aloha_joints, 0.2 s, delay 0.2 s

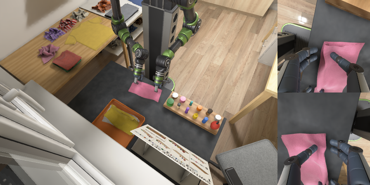R joints -65 -13 107 -36 -72 -118, 282 59 18, 4 0 -100, -99 -14 -4, 33, tips 0 -25 145, 12 25 146, -12 25 147. L joints -6 -42 125 -16 -44 -155, 264 224 17, 2 0 -100, 98 20 2, 33, tips 0 26 145, 12 -24 146, -12 -25 147. Torso joints 623. Base. Camera 831 509 1000, -40 -34 -85, -56 83 -7
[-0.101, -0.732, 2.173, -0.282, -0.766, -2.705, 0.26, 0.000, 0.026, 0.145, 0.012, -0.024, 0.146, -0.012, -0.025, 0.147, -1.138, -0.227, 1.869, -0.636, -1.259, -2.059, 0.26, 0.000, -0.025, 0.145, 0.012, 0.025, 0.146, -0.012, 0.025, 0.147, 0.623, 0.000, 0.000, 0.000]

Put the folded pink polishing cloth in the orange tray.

[-0.084, -0.713, 2.165, -0.263, -0.774, -2.733, 0.15, 0.000, 0.020, 0.145, 0.012, -0.016, 0.146, -0.012, -0.016, 0.147, -1.122, -0.217, 1.856, -0.635, -1.246, -2.071, 0.16, 0.000, -0.018, 0.145, 0.012, 0.016, 0.146, -0.012, 0.020, 0.147, 0.623, 0.000, 0.000, 0.000]
